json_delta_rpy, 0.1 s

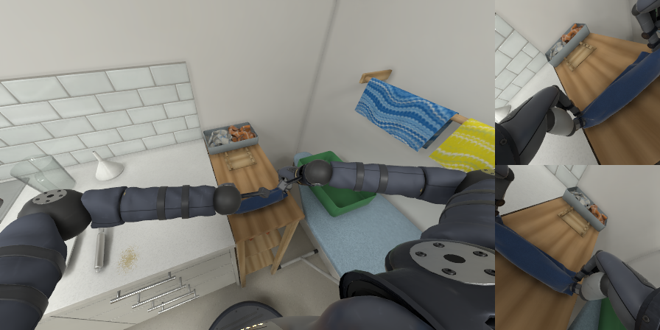R 461 -300 958, 0 0 -100, 100 7 0, 0, tips 15 37 125, 17 51 126, 6 45 63, -10 43 56, -22 42 51. L 462 -90 957, 0 0 -100, -99 14 0, 0, tips 15 -37 125, 17 -51 126, 7 -45 63, -10 -42 56, -22 -42 51. Base. Head -20 46. Camera 126 -28 1510, 66 -24 -72, -34 -94 0

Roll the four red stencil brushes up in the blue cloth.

{"right": {"position": {"x": -2.7, "y": -0.2, "z": -0.6}}, "left": {"position": {"x": -2.1, "y": 0.1, "z": -0.1}}}
